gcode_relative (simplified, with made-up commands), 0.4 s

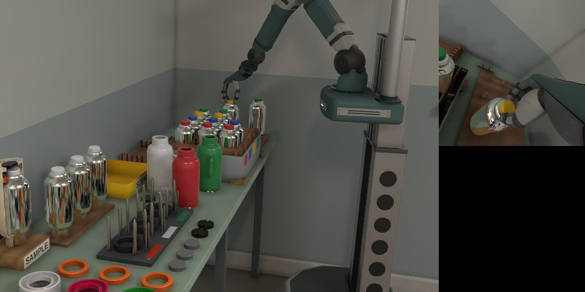R 512 -319 197, 1 -1 -100, 80 -60 1, 27, tips 15 25 124, 24 67 125, 6 68 125. Base. Camera 360 2149 689, 8 -96 -27, -100 -9 4

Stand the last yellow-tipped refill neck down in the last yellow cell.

G91 G1 X-0.5 Y0.0 Z41.8 A-0.2 B0.0 C-0.1 S12.2
